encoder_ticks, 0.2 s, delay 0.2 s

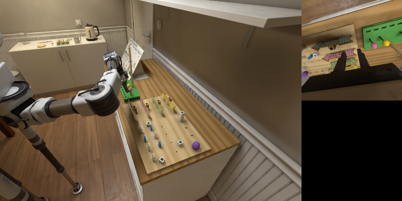R joints 32 104 -85 114 89 -86 83, 699 198 981, 28 2 -96, 0 100 2, 34. Torso joints 622. Base. Camera 561 -578 1498, 29 73 -62, 93 -37 1
2418,3231,1085,3344,3062,1070,2991,34,622,0,0,2048

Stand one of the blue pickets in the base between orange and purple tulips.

2612,3201,1092,3428,3050,1094,2882,34,621,0,0,2048
